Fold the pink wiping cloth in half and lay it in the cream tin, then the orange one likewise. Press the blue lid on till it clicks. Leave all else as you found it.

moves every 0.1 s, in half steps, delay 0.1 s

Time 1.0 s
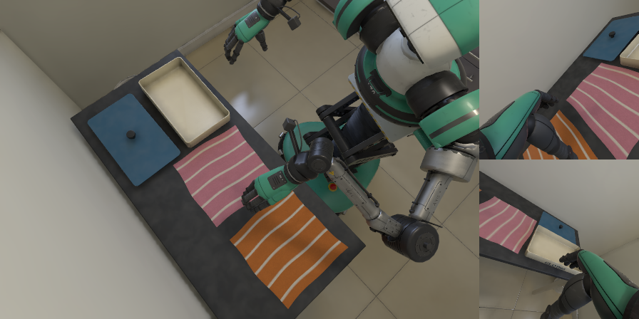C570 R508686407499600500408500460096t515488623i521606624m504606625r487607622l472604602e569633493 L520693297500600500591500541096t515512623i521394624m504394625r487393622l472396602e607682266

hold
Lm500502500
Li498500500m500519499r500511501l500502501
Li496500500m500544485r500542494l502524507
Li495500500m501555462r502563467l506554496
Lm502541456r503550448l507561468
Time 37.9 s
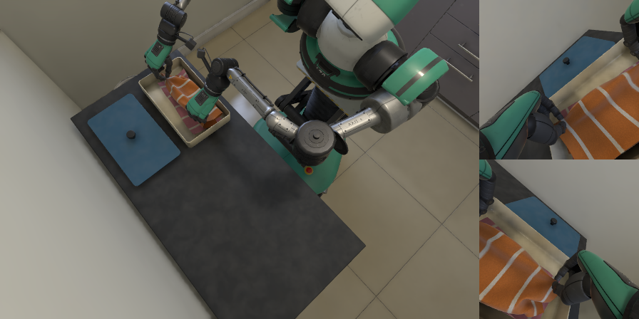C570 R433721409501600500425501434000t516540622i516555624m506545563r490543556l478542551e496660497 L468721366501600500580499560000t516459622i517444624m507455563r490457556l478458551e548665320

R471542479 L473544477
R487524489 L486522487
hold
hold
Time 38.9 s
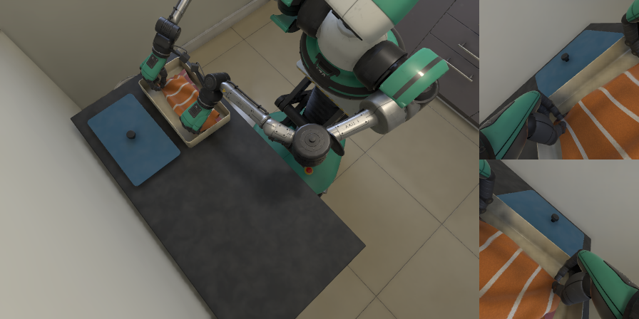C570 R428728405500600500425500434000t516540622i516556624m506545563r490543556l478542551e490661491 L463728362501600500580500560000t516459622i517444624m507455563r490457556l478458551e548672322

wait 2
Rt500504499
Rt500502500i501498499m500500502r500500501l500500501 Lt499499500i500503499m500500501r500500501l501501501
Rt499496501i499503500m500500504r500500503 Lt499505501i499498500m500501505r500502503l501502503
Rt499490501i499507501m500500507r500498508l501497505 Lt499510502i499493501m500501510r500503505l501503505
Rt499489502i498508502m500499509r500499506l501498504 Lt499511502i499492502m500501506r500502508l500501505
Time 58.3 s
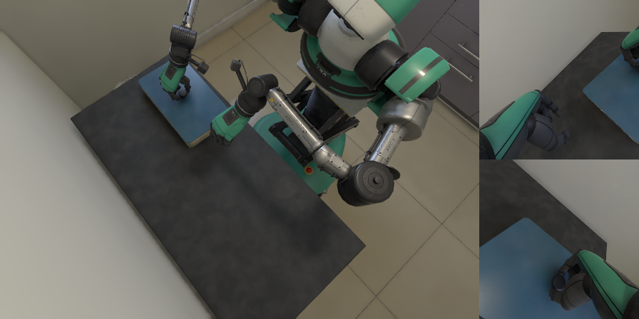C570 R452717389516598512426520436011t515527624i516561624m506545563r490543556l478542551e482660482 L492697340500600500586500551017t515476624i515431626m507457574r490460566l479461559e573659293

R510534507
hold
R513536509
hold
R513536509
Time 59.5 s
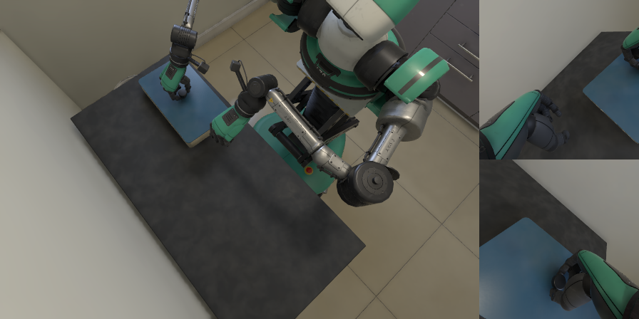C570 R452717390516598513426521436011t515527624i515563624m506545563r490543556l478542551e483660482 L491697340500600500586500551017t515476624i515431626m507457574r490460566l479461559e573660293

Rt500497500i500500499
R505500503t500496500i500500499
R503486503t500492500i500508501m500499504r500498503l500500502
R503466503i500511502m500499506r500497504l500499503
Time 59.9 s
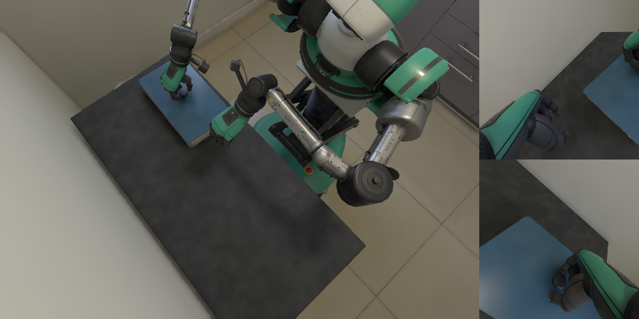C570 R453717390517597514426522436017t515523624i515566623m506545563r490543556l478542551e483660482 L491697340500600500586500551017t515476624i515431626m507457574r490460566l479461559e573659293

R505442505i500511502m500500506r500498506l501498506
R513428509i501506501m500500506l500499503
R524426520i500501500m500500506
R536428531i500497500r500500502l500500502
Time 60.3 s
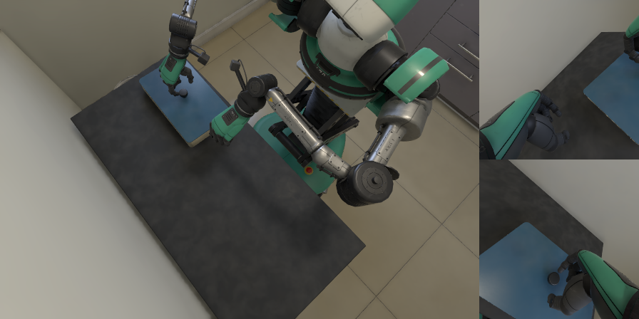C570 R454707392518597514426522436030t514517624i515579626m506544570r490540562l479540556e483658483 L491697340500600500586500551017t515476624i515431626m507457574r490460566l479461559e573659293

R544432538t501501500r500500502
R546438539r500500502
R540450532502498499500r500500502l500500502
R530464525
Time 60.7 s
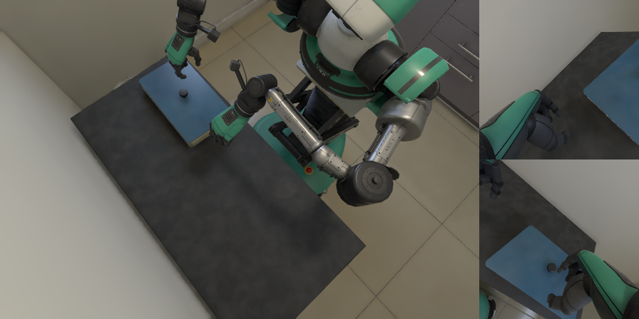C570 R463692399517598514426522436028t515517624i515576626m506544574r490540564l478540558e488657489 L491697340500600500586500551017t515476624i515431626m507457574r490460566l479461559e573659293

R514482513
R504494505l501499501
hold
hold
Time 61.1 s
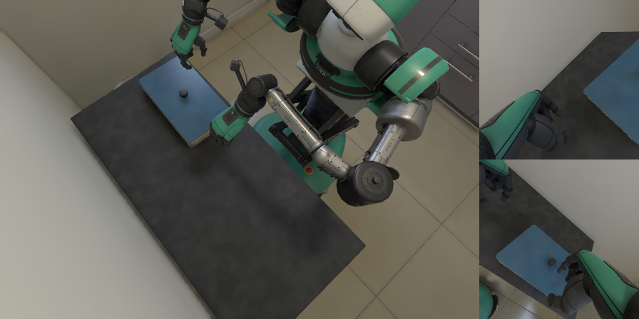C570 R467687402517597515427523435027t515518624i515576626m506544574r490540566l479539560e491657491 L491697340500600500586500551017t515476624i515431626m507457574r490460566l479461559e573659293

hold
hold
R499502498
hold
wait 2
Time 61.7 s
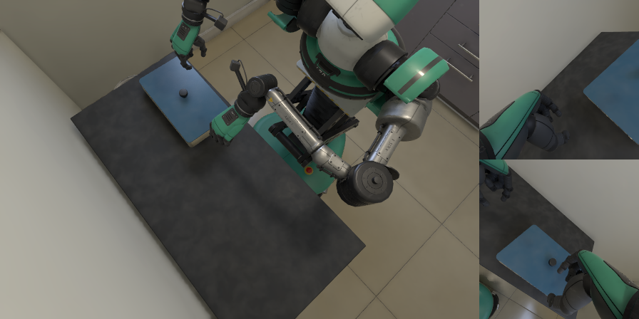C570 R467688402518597515427523436027t515518624i515576626m506544574r490540566l479539560e490657491 L491697340500600500586500551017t515476624i515431626m507457574r490460566l479461559e573659293

hold
hold
hold
hold
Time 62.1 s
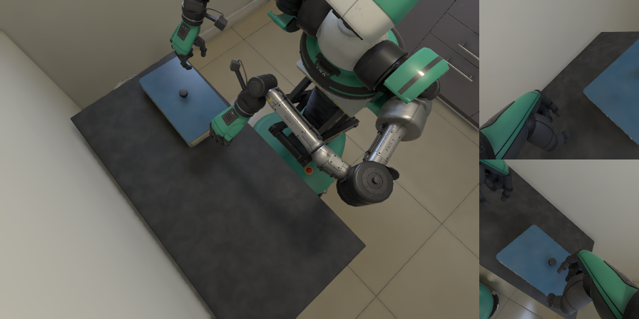C570 R467688402517597515427523436027t515518624i515576626m506544574r490540566l479539560e490657491 L491697340500600500586500551017t515476624i515431626m507457574r490460566l479461559e573659293

hold
hold
hold
hold
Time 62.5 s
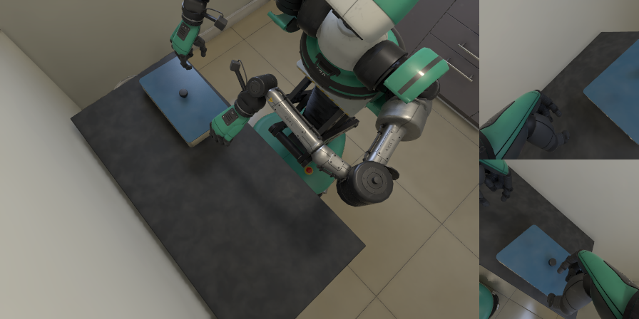C570 R467688402517597515427523436027t515518624i515576626m506544574r490540566l479539560e490657491 L491697340500600500586500551017t515476624i515431626m507457574r490460566l479461559e573659293

done
